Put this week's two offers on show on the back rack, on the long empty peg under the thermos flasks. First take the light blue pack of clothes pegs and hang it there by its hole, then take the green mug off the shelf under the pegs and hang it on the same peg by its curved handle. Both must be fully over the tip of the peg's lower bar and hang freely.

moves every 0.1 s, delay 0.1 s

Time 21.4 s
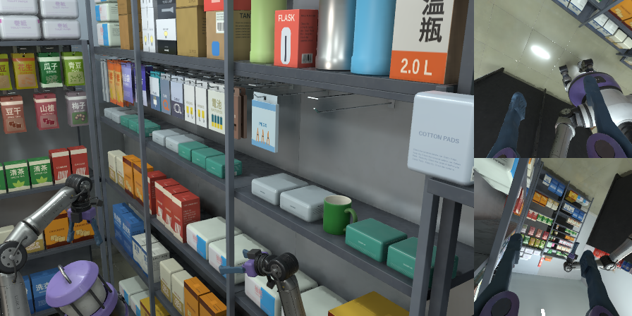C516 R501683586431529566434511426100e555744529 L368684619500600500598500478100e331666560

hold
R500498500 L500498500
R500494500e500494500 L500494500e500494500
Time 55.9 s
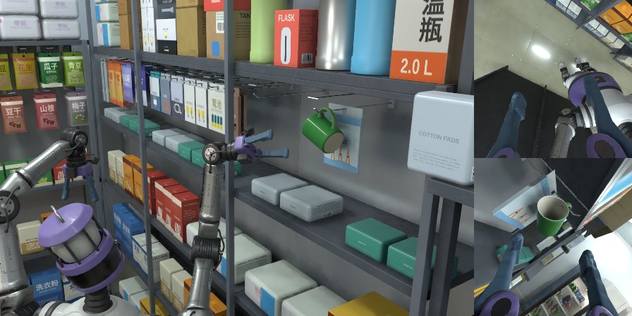C516 R537579568587476457453435441098e480671580 L368643619500600500598500478100e330626560

R500500500
hold
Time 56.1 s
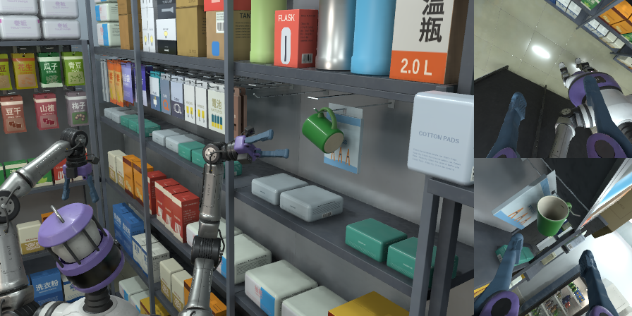C516 R537579568587476457453435441098e480671580 L368643619500600500598500478100e330626560

hold
hold
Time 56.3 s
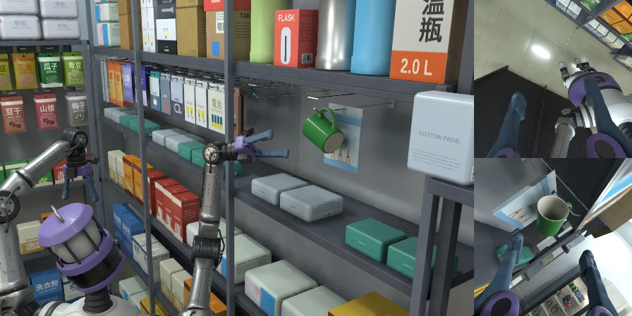C516 R537579568587476457453435441098e480671580 L368643619500600500598500478100e330626560

hold
hold
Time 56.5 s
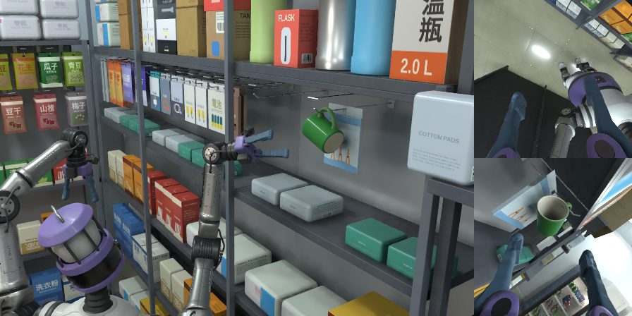C516 R537579568587476457453435441098e480671580 L368643619500600500598500478100e330626560

done
